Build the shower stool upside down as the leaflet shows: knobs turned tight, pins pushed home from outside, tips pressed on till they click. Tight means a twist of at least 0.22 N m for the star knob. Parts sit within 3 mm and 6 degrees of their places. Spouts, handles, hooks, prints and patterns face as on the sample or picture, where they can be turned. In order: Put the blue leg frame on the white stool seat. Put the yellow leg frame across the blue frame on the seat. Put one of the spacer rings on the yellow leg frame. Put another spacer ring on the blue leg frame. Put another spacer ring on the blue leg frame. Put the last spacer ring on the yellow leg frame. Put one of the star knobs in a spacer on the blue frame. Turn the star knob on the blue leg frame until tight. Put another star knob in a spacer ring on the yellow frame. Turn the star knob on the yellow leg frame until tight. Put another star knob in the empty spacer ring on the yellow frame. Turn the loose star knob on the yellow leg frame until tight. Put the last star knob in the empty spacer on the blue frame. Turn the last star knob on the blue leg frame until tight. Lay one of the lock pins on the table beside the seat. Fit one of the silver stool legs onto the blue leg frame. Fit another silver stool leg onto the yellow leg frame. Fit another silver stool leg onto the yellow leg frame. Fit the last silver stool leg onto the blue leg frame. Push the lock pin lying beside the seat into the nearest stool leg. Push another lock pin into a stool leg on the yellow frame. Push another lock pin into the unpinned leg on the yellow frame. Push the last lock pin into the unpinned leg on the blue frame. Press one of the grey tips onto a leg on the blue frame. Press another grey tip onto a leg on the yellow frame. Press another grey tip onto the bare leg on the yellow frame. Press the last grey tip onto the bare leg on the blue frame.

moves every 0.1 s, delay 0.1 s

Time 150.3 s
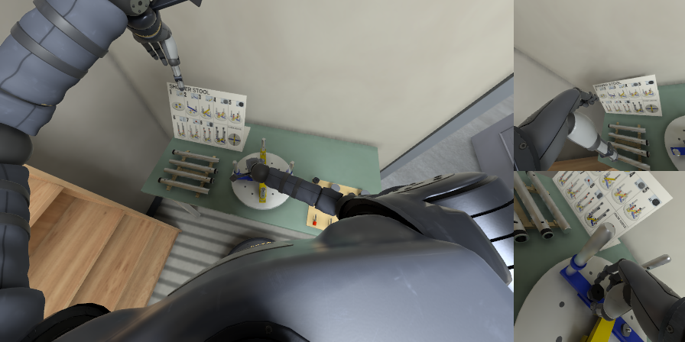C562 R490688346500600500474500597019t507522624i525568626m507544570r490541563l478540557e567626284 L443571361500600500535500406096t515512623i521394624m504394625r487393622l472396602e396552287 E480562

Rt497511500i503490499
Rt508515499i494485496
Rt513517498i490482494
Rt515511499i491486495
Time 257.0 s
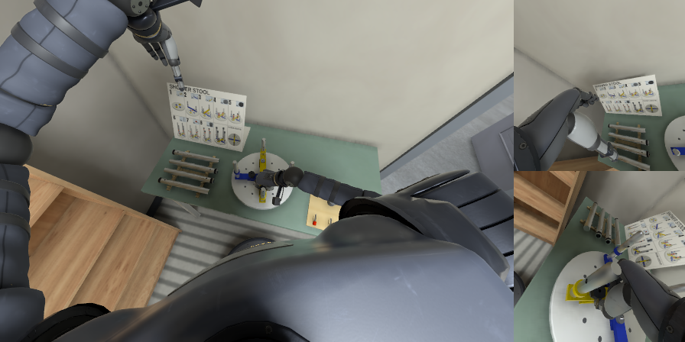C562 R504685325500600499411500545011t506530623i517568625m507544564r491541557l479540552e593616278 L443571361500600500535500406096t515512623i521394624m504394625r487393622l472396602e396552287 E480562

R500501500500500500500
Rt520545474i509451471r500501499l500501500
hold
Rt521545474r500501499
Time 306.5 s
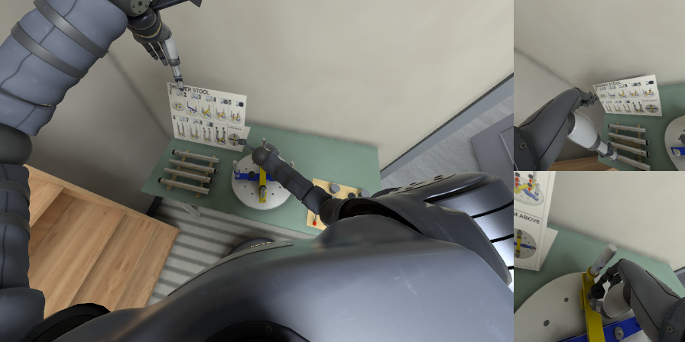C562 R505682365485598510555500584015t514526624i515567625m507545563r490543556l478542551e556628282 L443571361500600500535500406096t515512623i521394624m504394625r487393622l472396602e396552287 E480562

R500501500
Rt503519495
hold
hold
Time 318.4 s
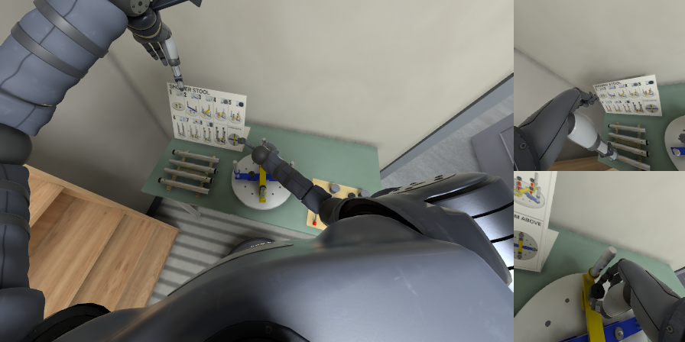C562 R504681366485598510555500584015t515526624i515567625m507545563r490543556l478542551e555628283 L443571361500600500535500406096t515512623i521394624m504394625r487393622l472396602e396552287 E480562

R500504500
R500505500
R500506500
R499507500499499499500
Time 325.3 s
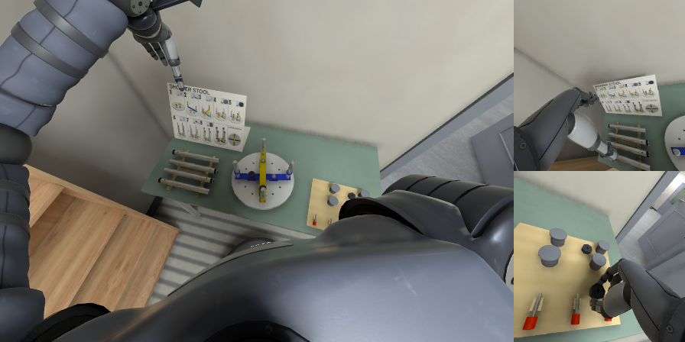C562 R608694289487599511563500578015t514526624i515567625m507545563r490543556l478542551e573605202 L444571361500600500535500406096t515512623i521394624m504394625r487393622l472396602e396552287 E480562

hold
R500502500
R500504499
R500506499
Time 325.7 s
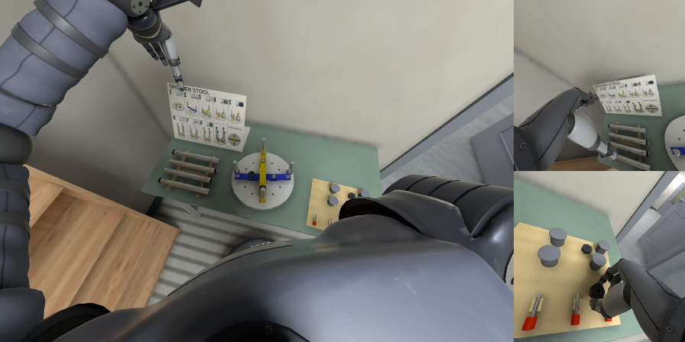C562 R608695289487599511563500578015t514526624i515567625m507545563r490543556l478542551e573605202 L443571361500600500535500406096t515512623i521394624m504394625r487393622l472396602e396552287 E480562

R500507500
R500507500
R500507500
R500507500
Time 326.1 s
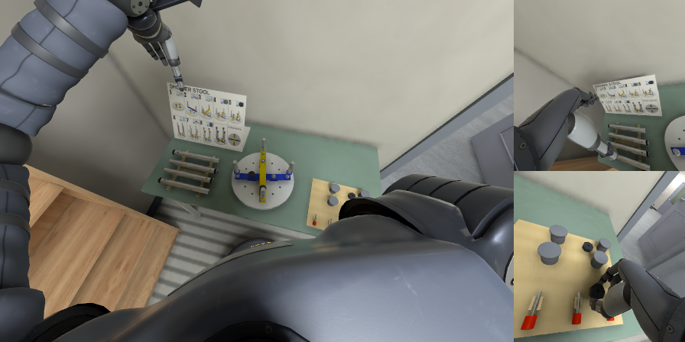C562 R608697289487599511563500578015t514526624i515567625m507545563r490543556l478542551e573606203 L443571361500600500535500406096t515512623i521394624m504394625r487393622l472396602e396552287 E480562

R501507500
R501506500
R500506500
R500506500
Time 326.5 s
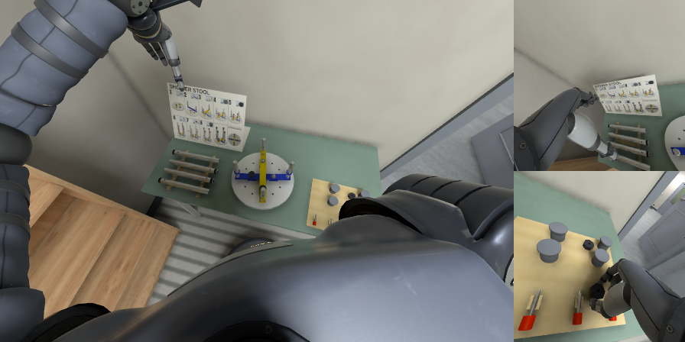C562 R608699289487599511563500578015t514526624i515567625m507545563r490543556l478542551e573607204 L443571361500600500535500406096t515512623i521394624m504394625r487393622l472396602e396552287 E480562

hold
R500501500
hold
hold
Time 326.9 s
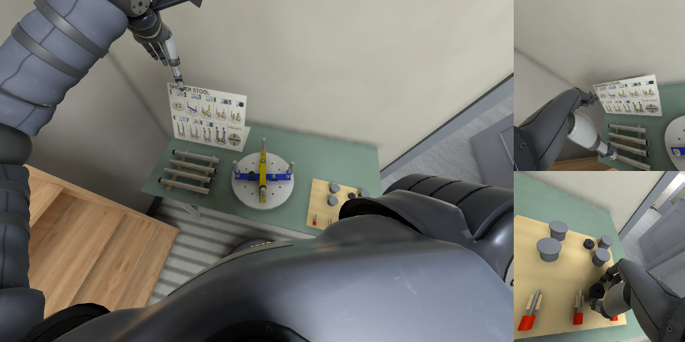C562 R608700289487599511563500578015t515526624i515567625m507545563r490543556l478542551e574607205 L443571361500600500535500406096t515512623i521394624m504394625r487393622l472396602e396552287 E480562

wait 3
Rt503516495i503486496
Rt501506499i501494499
R500501500500500501500t500499500i500501500
Rt499498500i499502500
Rt500497500i500503500
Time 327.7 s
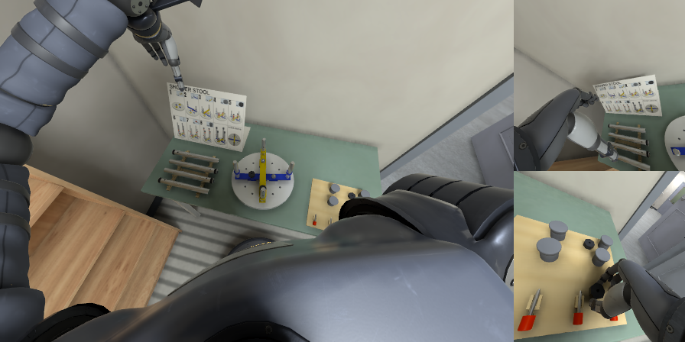C562 R608700289486598511563500578018t515524625i515569625m507545563r490543556l478542551e574607205 L443571361500600500535500406096t515512623i521394624m504394625r487393622l472396602e396552287 E480562

Rt500496500i500504500
Rt500494500i500506500m500499505r500499502l500499501
Ri500504500m500498507r500498506l501498505
Rt500497500m500498507r500499504l500498504
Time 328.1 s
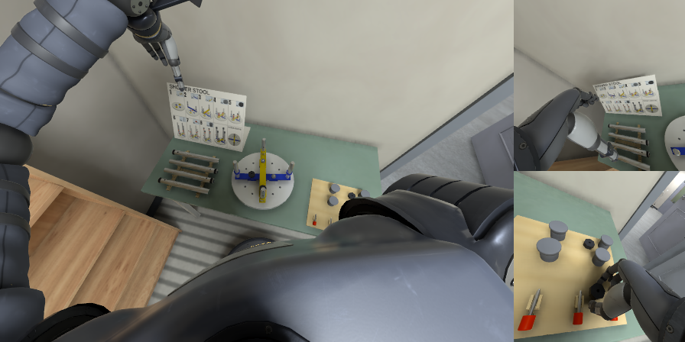C562 R608700289486598511563500578025t514520624i515574625m507544565r490542557l478541551e574607205 L443571361500600500535500406096t515512623i521394624m504394625r487393622l472396602e396552287 E480562

Rm499500506r500499503l501499506
Rm499500504r500498504
Rm500500503l501500504
Rt501501500m500500502l500500502
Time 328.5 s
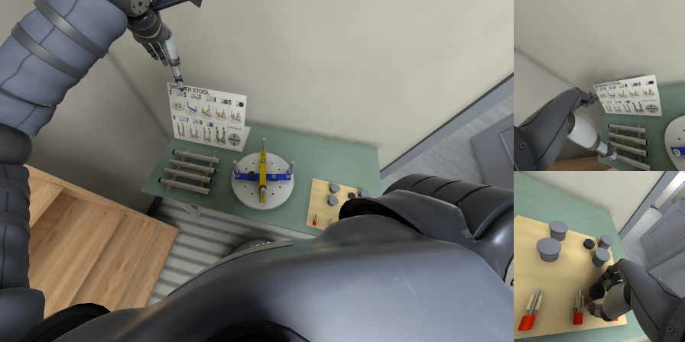C562 R608700289486598511563500578027t514518624i515575625m506543572r490540562l479539557e574607205 L443571361500600500535500406096t515512623i521394624m504394625r487393622l472396602e396552287 E480562

Rr500500502
hold
Rr500501501
Rr500501501
R500500500
R500492500
R500483499
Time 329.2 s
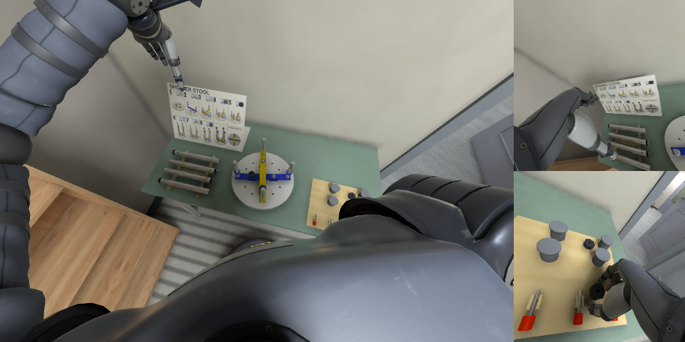C562 R608700289486598511563500578026t515518624i515575625m506543574r490540566l479539559e574607205 L443571361500600500535500406096t515512623i521394624m504394625r487393622l472396602e396552287 E480562

R501478500499500500500
R503477502498501500500
R510480506495502500500
R518484511491504501500
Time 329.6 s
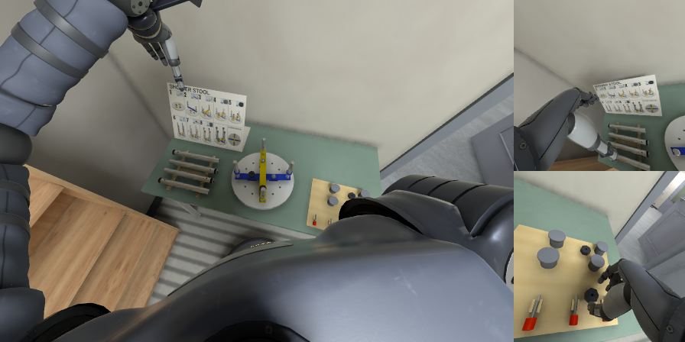C562 R609691289486599510563501577026t515518624i515575625m506543574r490540566l479539559e574604202 L443571361500600500535500406096t515512623i521394624m504394625r487393622l472396602e396552287 E480562

R525486516487505502500
R527487518484506502500
R523488517483505500500
R516490513483504497500
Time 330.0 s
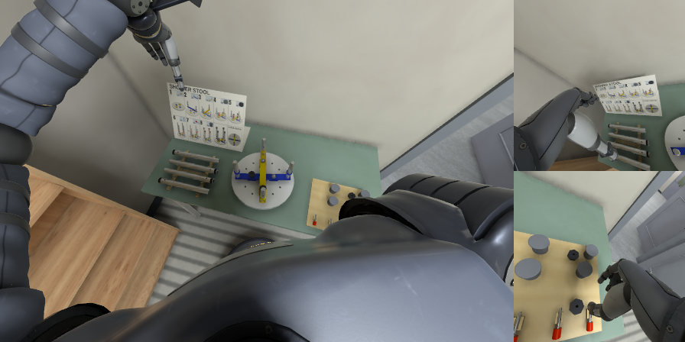C562 R619684295484598490569518570026t515518624i515575625m506543574r490540566l479539559e584608212 L443571361500600500535500406096t515512623i521394624m504394625r487393622l472396602e396552287 E480562

R502492506484500493500
R489495500486496490500
R479499495490493488500
R474502492493491487500e495498493
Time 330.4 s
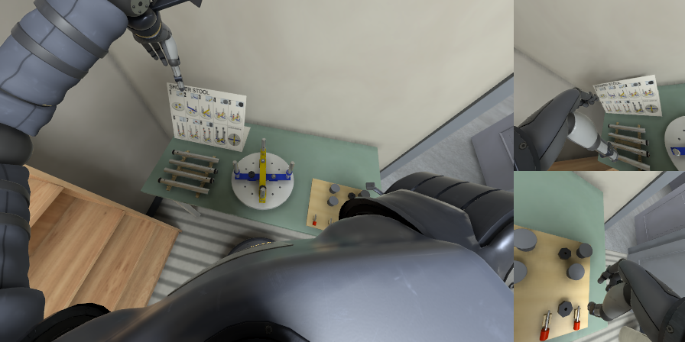C562 R619680296496595469571524566026t515519624i515575625m506543574r490540566l479539559e586611217 L443571361500600500535500406096t515512623i521394624m504394625r487393622l472396602e396552287 E480562

R475505489497490487500e499491487
R479507489501489487500e501487483
R483508489504489489500e500486482
R487508490506489490500e500485483
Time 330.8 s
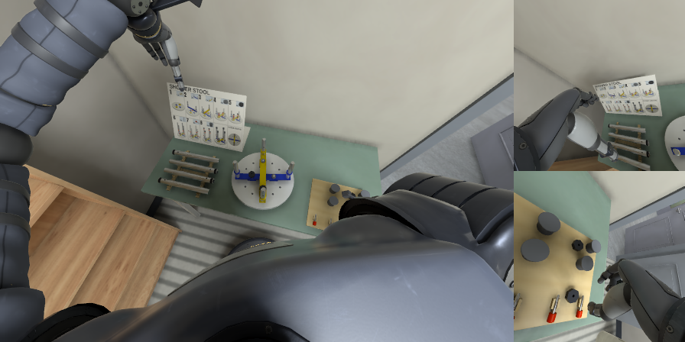C562 R610682292519593468564513576026t515519624i515575625m506543574r490540566l479539559e586606211 L443571361500600500535500406096t515512623i521394624m504394625r487393622l472396602e396552287 E480562

R491508491506491492500e500487486
R494507493505493495500e500491490
R497504497503496498500e500495494
Re500498498
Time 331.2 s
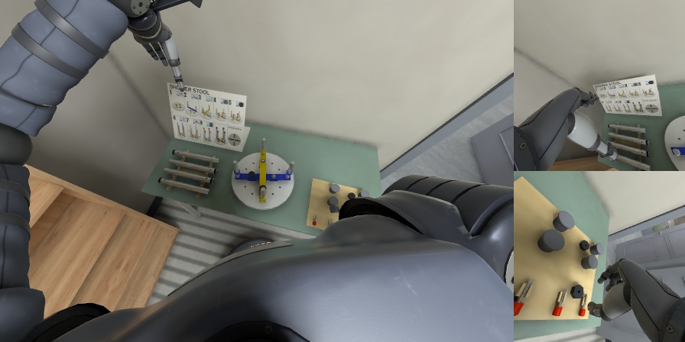C562 R607684289532593479555501584026t515519624i515575625m506543574r490540566l479539559e586602207 L444571361500600500535500406096t515512623i521394624m504394625r487393622l472396602e396552287 E480562

hold
hold
hold
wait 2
R500512500e506501505
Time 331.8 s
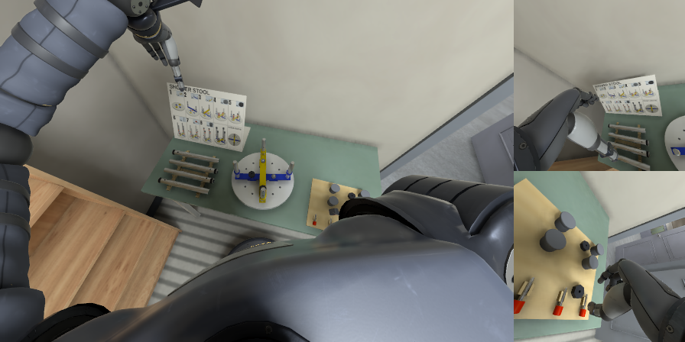C562 R607685289532593479554500584026t515519624i515575625m506543574r490540566l479539559e586602207 L443571361500600500535500406096t515512623i521394624m504394625r487393622l472396602e396552287 E480562

R500523500e509503510
R501529499e504507511
R501529499e497511509
R500525500e494511507
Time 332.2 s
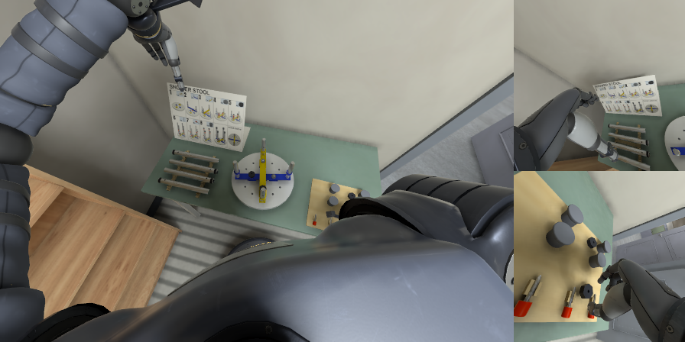C562 R607695289532593479554500584026t515519624i515575625m506543574r490540566l479539559e587605211 L443571361500600500535500406096t515512623i521394624m504394625r487393622l472396602e396552287 E480562

R500519500e494508505
R500510500e497504503
R500504500e499501500
Re500499499
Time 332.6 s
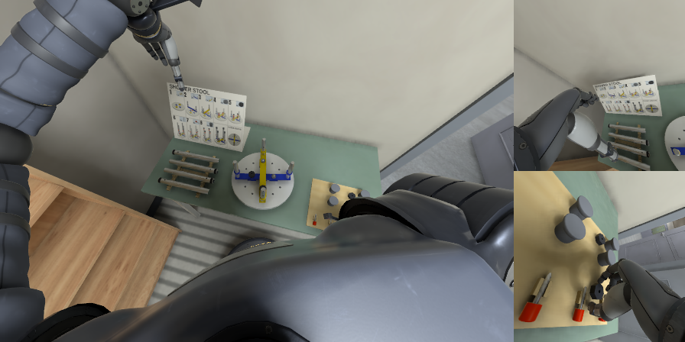C562 R608700289531593479554500584026t515519624i515575625m506543574r490540566l479539559e586608213 L443571361500600500535500406096t515512623i521394624m504394625r487393622l472396602e396552287 E480562

hold
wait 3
Rt500505500i500495500
hold
Rt500505500i500495500
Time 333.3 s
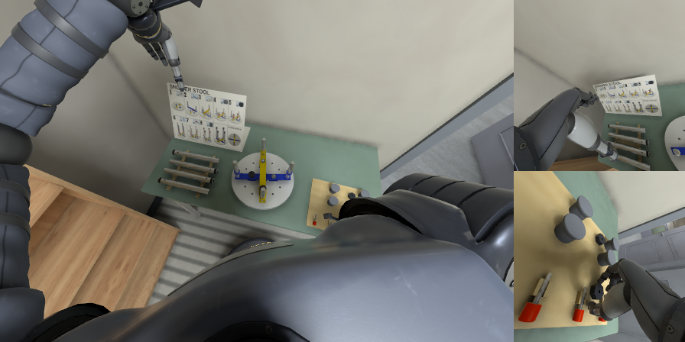C562 R608700289531593479554500584021t515522625i515572625m506543574r490540566l479539559e585608213 L443571361500600500535500406096t515512623i521394624m504394625r487393622l472396602e396552287 E480562

Rt500505500i500495500
Rt500504500i500495500
Rt500501500i500498500
Rt500507498i501493498m500500499r500500499
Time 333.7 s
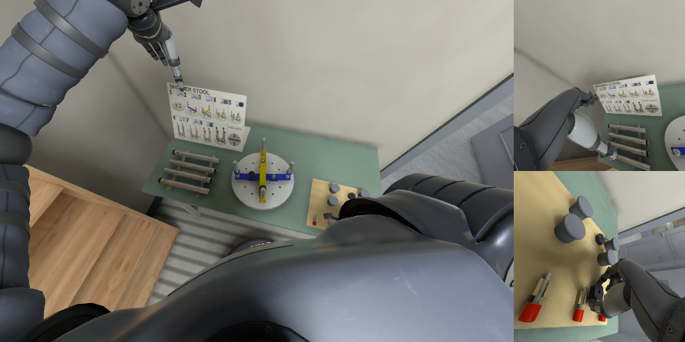C562 R608700289531593479554500584017t515525625i515569626m506543574r490540566l479539559e585608213 L443571361500600500535500406096t515512623i521394624m504394625r487393622l472396602e396552287 E480562

Rt501514496i502486496m500500497r500500497l500500498
Rt502520494i503481494l501500497
Rm500500497r500500497
Rt502519495i502481495m500500497r500500497l501501498
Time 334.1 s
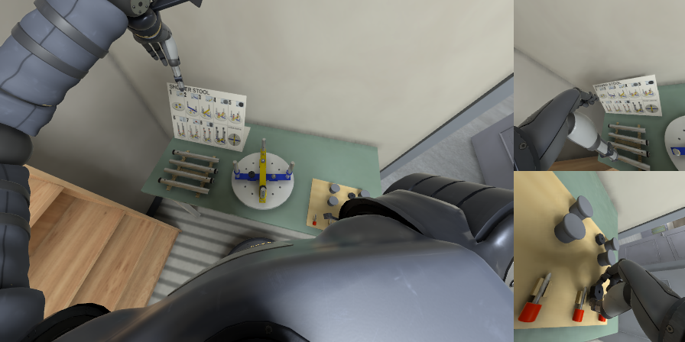C562 R608700289531593479554500584014t515526624i516568625m506543571r490540563l479539557e585608213 L443571361500600500535500406096t515512623i521394624m504394625r487393622l472396602e396552287 E480562

Rm500500497r500500497l501500498
Rm500500497r500500497l500500498
hold
Rm500500497r500500497l500500498
R500494500
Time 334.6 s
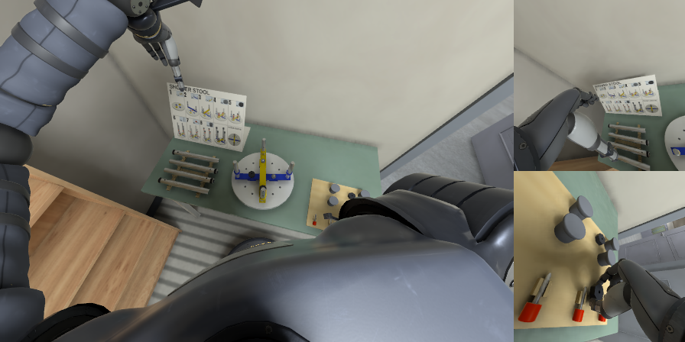C562 R608700289531593479554500584014t515526624i515567625m506543567r491540560l479540554e585608213 L443571361500600500535500406096t515512623i521394624m504394625r487393622l472396602e396552287 E480562

R500481501t502520494m500500497r499501498l500501498
R497472508500497500500
R493470519499492501500e522487503
R490476531498487501500m500501499r500501499l500501499e528492516
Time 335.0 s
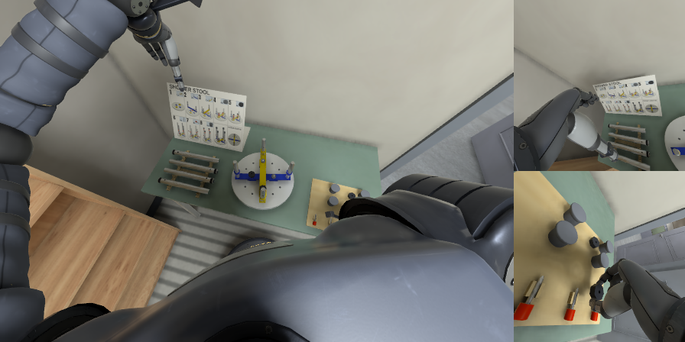C562 R607691292532593480552500586014t515526624i515567625m506543564r490541557l479541552e590604212 L443571361500600500535500406096t515512623i521394624m504394625r487393622l472396602e396552287 E480562

R488486541498484502500e529498527
R486493546498482502500e527501534
R484495546497481502500m500501499r500502499e526501538
R484495544498481502500e525499539
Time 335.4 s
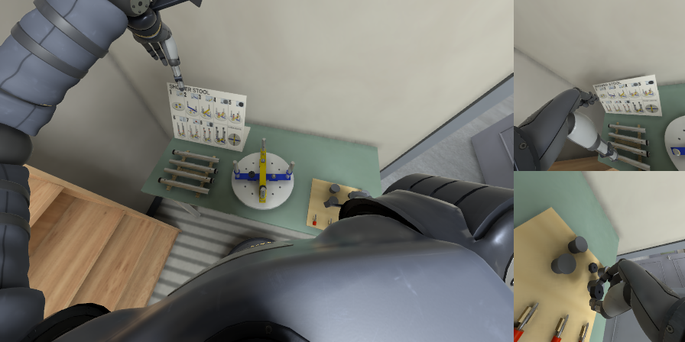C562 R601685309534593485529504595015t515526624i515567625m506544563r490541557l478541551e602604226 L443571361500600500535500406096t515512623i521394624m504394625r487393622l472396602e396552287 E480562

R483494541498481503500
R481494538499481502500
R479494536499482502500
R478494532499482502500
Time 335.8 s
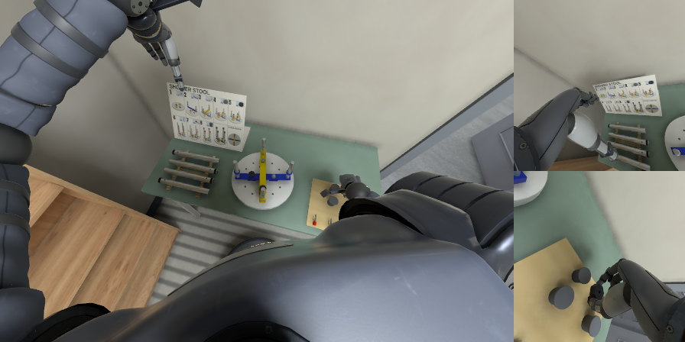C562 R594682325535593491505507600015t515526624i515567625m506545562r490543556l478541551e608603238 L443571361500600500535500406096t515512623i521394624m504394625r487393622l472396602e396552287 E480562

R477494530500481503500
R476494527500481503500
R475494525500481502500
R474494523500481502500
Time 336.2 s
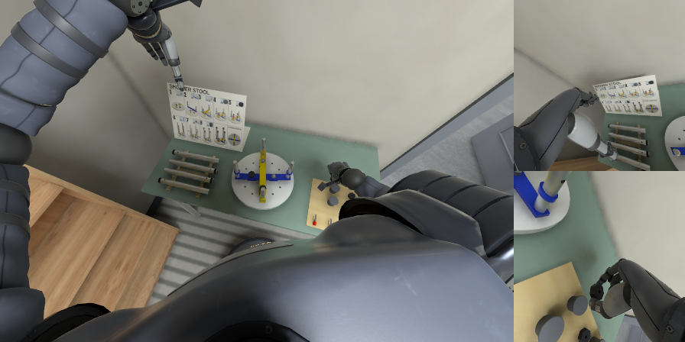C562 R583679339533594501474508596015t515526624i515567625m506545562r490543556l478541551e615599255 L443571361500600500535500406096t515512623i521394624m504394625r487393622l472396602e396552287 E480562

R473494521501481502500
R472494519501482502500
R471494518501482502500
R471494517501481502500
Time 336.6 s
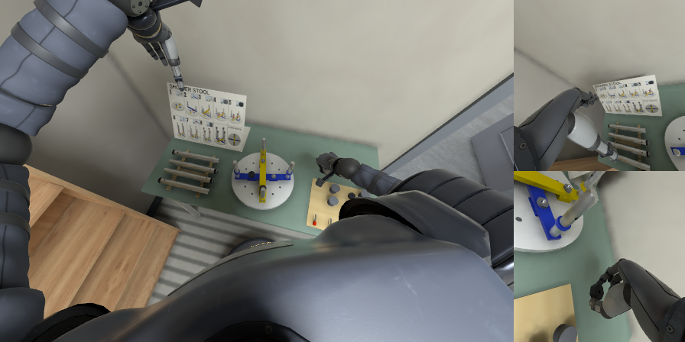C562 R573677347530595509451507587015t515526624i515567625m506545562r490543556l478541551e616597265 L443571361500600500535500406096t515512623i521394624m504394625r487393622l472396602e396552287 E480562

R470494515501481502500
R470494513501481502500
R469494512501481502500
R468494511501481501500
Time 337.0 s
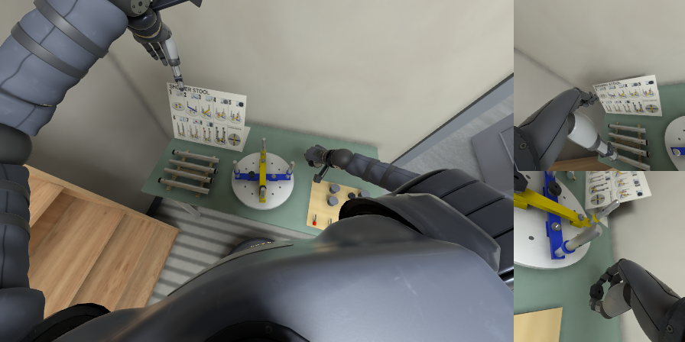C562 R558674355523595519426504568015t515526624i515567625m506545562r490543556l478541551e616593280 L443571361500600500535500406096t515512623i521394624m504394625r487393622l472396602e396552287 E480562

R467494510502481501500
R467494508502481501500
R467494507501481501500
R466494506501482501500
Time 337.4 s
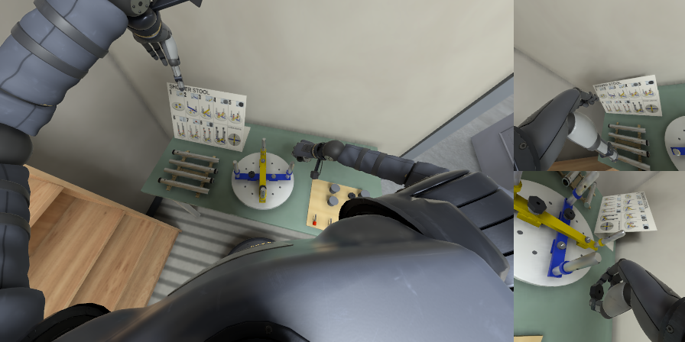C562 R544671359516595527410502544015t515526624i515567625m506545562r490543556l478541551e612592290 L443571361500600500535500406096t515512623i521394624m504394625r487393622l472396602e396552287 E480562

R465494506502482501500
R465494505502481501500
R466494505502481501500
R465494504502481501500
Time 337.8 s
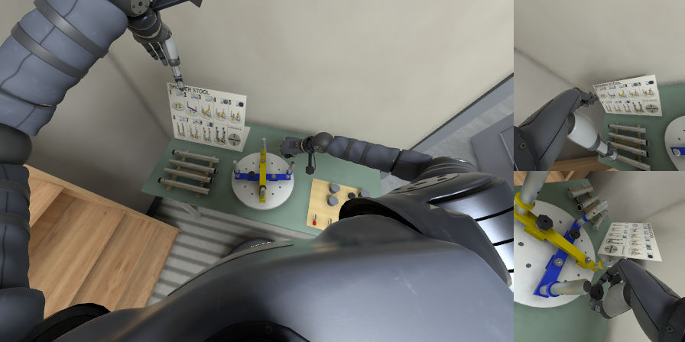C562 R529668362507594533402501519015t515526624i515567625m506545562r490543556l478541551e606592299 L443571361500600500535500406096t515512623i521394624m504394625r487393622l472396602e396552287 E480562

R465494504502481501500
R465496504502481500500t503519494
R465500504502481500500
R469510504502483501500
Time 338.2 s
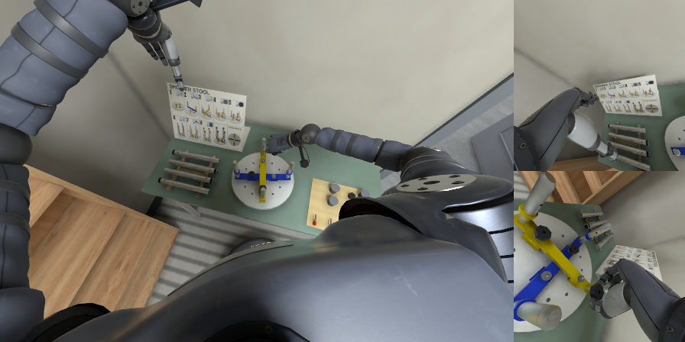C562 R513666364497593536400500491015t515526624i515568625m506545562r490543556l478541551e597596307 L443571361500600500535500406096t515512623i521394624m504394625r487393622l472396602e396552287 E480562

R477524504501487501500
R486531502501492500500
R494529500
R500521499
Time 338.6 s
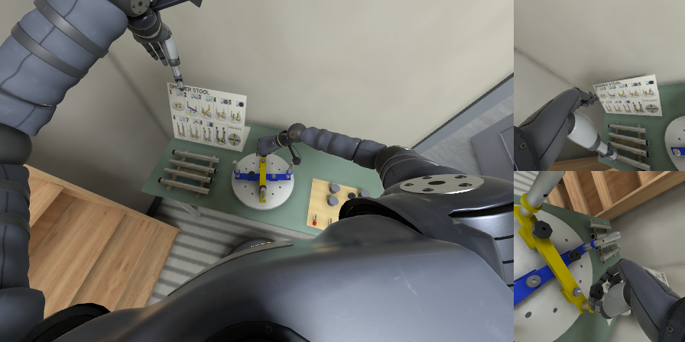C562 R504673365490593536403499475015t516526624i515568625m506545562r490543556l478541551e589601309 L444571361500600500535500406096t515512623i521394624m504394625r487393622l472396602e396552287 E480562

R501510500500500500500
hold
R500501500
hold
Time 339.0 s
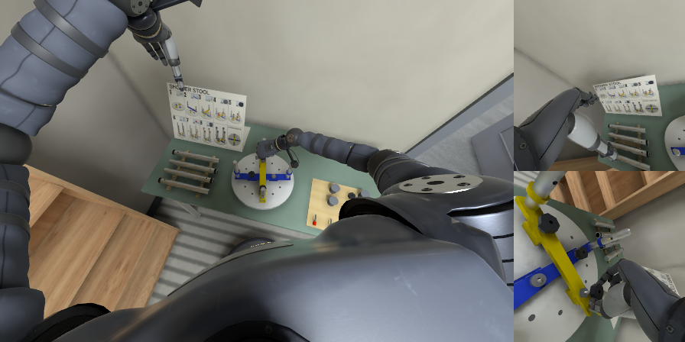C562 R504679365490593536403499474015t516526624i515568625m506545562r490543556l478541551e586603309 L443571361500600500535500406096t515512623i521394624m504394625r487393622l472396602e396552287 E480562

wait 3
R500502500
R500504501
R500506501
R500507501
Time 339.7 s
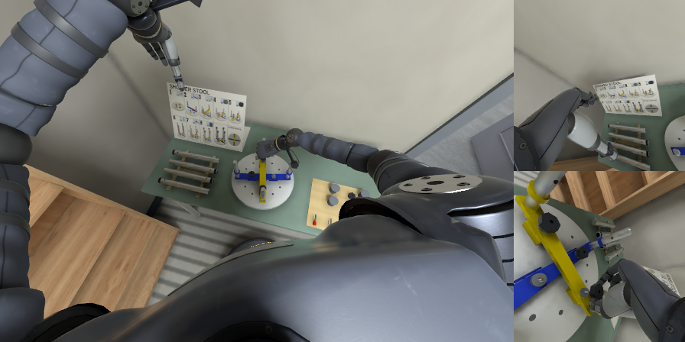C562 R504679365490593536403499474015t516526624i515568625m506545562r490543556l478541551e586604309 L443571361500600500535500406096t515512623i521394624m504394625r487393622l472396602e396552287 E480562

R500507500
R500507500501500499500
R500507500
R499506500
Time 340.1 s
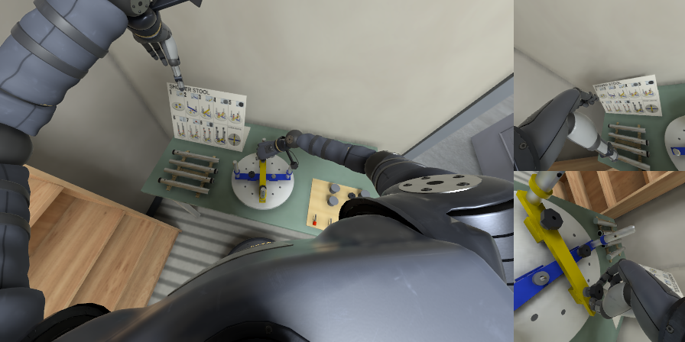C562 R504682365490593536403500474015t516526624i515568625m506545562r490543556l478541551e585605308 L443571361500600500535500406096t515512623i521394624m504394625r487393622l472396602e396552287 E480562

R500506500t501518495i503481494
R500505500
hold
hold
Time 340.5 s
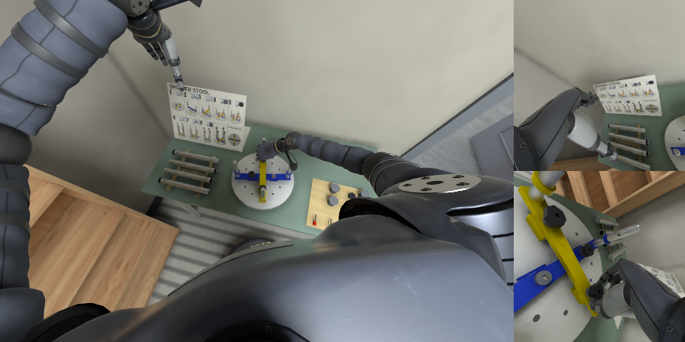C562 R504684365491593537403500474015t516526624i515567625m506545562r490543556l478541551e584606308 L443571361500600500535500406096t515512623i521394624m504394625r487393622l472396602e396552287 E480562

Rt501511497i502489497m500500501r500500501l500500501
Rt500497500i500503500m500500502r500499502
Rt498496500i501505500m500500503l500499502
Rt493497500i507503500r500499502l501499502
Rt486501500i513499500m500500502r500500502l501499502
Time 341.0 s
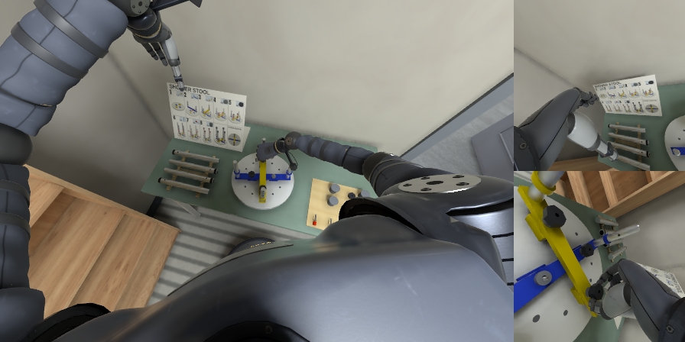C562 R504684365491593537403500474020t515523624i516571625m506545565r490542558l478541553e584606308 L443571361500600500535500406096t515512623i521394624m504394625r487393622l472396602e396552287 E480562

Rt484506500i516494500m500499502r500500502
Rt488509500i511492500l500500501
Rt498511500i503490499m500500502r500500501l500500501
Rt508515499i494485497r500500501l500500501
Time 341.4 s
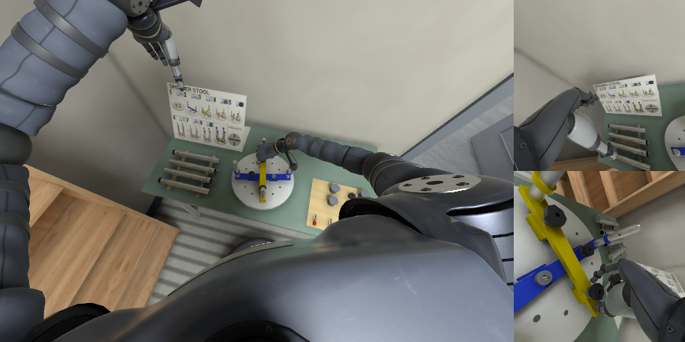C562 R504684365491593537403500474011t498529624i533564625m506544567r490542560l478540554e584606308 L443571361500600500535500406096t515512623i521394624m504394625r487393622l472396602e396552287 E480562

Rt513517498i490483495
Rt515512499i491486496r500500501
Rt515511498i492486495
Rt515512497i492486494m500500501l501500501
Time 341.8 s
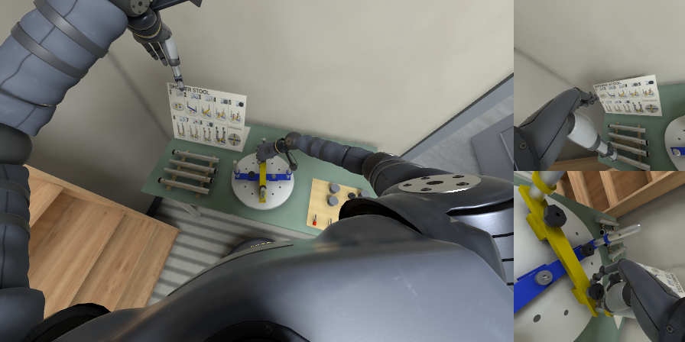C562 R504684365491593537403500474007t502532625i530562626m506545568r490542561l478540555e583606308 L443571361500600500535500406096t515512623i521394624m504394625r487393622l472396602e396552287 E480562

Rt514513496i491485493
Rt515514495i491485493
Rt515516494i492484493
Rt515517494i494483493
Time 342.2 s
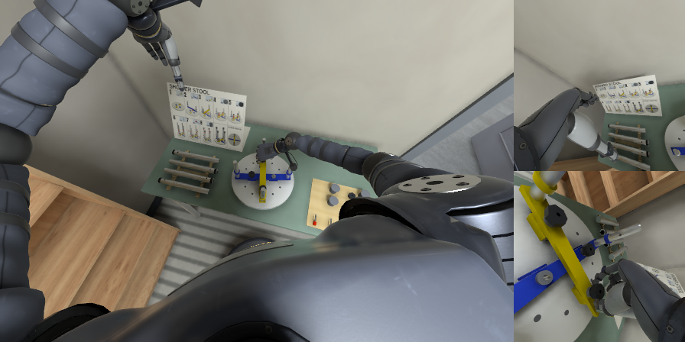C562 R504685365491593537403501474012t507528624i524565626m506545569r490542561l479540556e583606308 L443571361500600500535500406096t515512623i521394624m504394625r487393622l472396602e396552287 E480562

Ri495482493
Rt512518495i497481494
Rt506516496i499482495
R500500499499500501500t503507498i500492498
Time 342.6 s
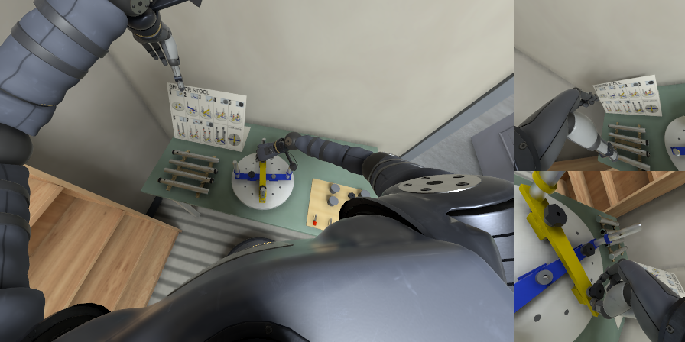C562 R504684365491592537403501474015t516526624i515567626m506545569r490542561l479540556e583606308 L443571361500600500535500406096t515512623i521394624m504394625r487393622l472396602e396552287 E480562

Rt502497500i499502500r500500501
Rt503495500i499504500
R500501499t502496500
Rt500498500
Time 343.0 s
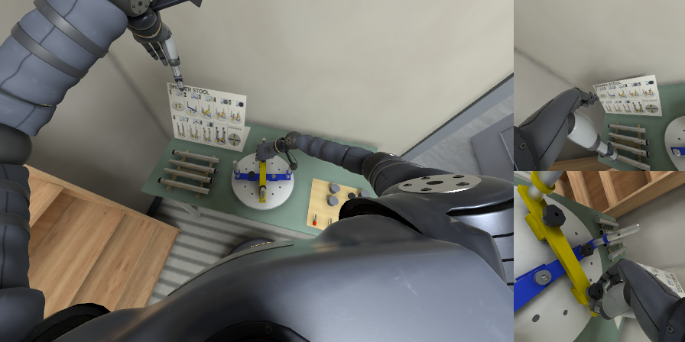C562 R504684365490593536403500474019t517523624i515569626m506545569r490542562l479540556e583606308 L443571361500600500535500406096t515512623i521394624m504394625r487393622l472396602e396552287 E480562

Ri501501499
Rt499500500
Ri500501500m500500501
Rt498500500m500499505r500499503l500500502
Rr500498504l500499503
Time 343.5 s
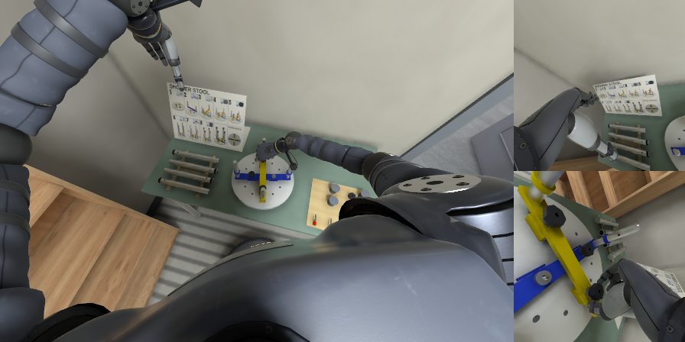C562 R504684365490593536403500474022t517521624i515573625m506544570r490542563l479540557e583606308 L443571361500600500535500406096t515512623i521394624m504394625r487393622l472396602e396552287 E480562

Rt498503500i500496500m500499504l500499503
Rt499504500i500494500
Rt500504500
Rt500504500i500494500
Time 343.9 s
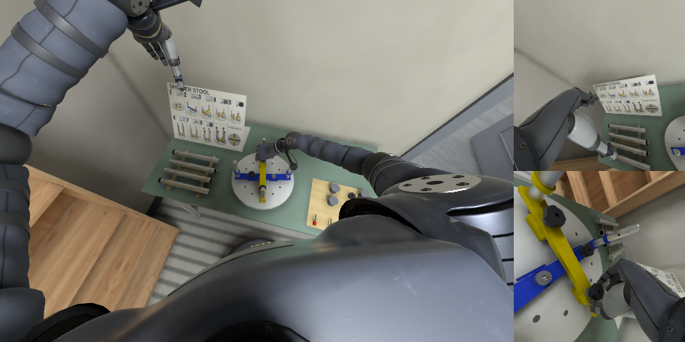C562 R504684365490593536403500474017t515524624i515569626m506543574r490540566l479539560e583606308 L443571361500600500535500406096t515512623i521394624m504394625r487393622l472396602e396552287 E480562

Rt500502500i500496499
Rt500508498i501490497m500500498r500500498l500500498
Rt501515496i502484495m500500497r500500497
Rt502517496i503483495m500500497l501500497
Rt501517496i503483495m500500497r500500497
Rm500500497r500500497l501501497
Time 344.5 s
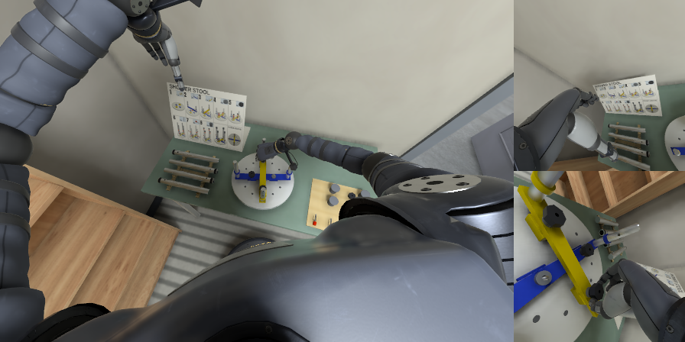C562 R504684365490593536403500474015t515526624i515567625m506543571r490540563l479539557e583606308 L443571361500600500535500406096t515512623i521394624m504394625r487393622l472396602e396552287 E480562

Rm500500497
Rm500500497r500500497l500500498
Rm500500497r500500497l500500498
hold
Rm500500497r499501498l500501498
hold
